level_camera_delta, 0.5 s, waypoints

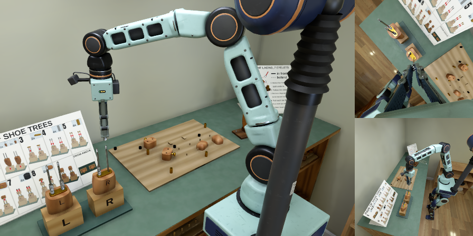R -220 477 807, -3 100 -1, -27 0 96, 11. Base. Camera 811, 1 47 88, 100 -3 0

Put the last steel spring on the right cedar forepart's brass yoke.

R502512500498500504489 B500500500
